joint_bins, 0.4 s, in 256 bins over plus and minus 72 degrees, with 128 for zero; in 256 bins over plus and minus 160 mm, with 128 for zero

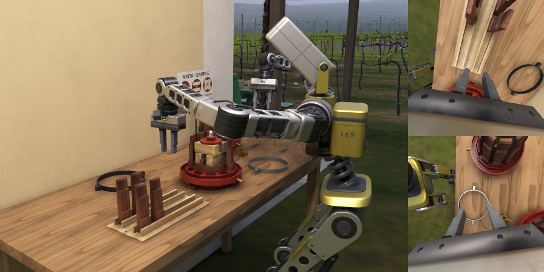R joints 138 68 -106 126 -50 87 150, 300 -195 272, 1 32 -95, 100 0 1, 48. L joints 105 55 -90 84 -83 103 -70, 486 334 212, 1 0 -100, 99 -17 1, 30. Torso joints 350. Base. Camera -100 1476 598, 36 -90 -26, -93 -37 -1

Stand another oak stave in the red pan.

128 128 128 128 128 128 128 112 126 142 129 115 121 129 93 69 128 128 128 128
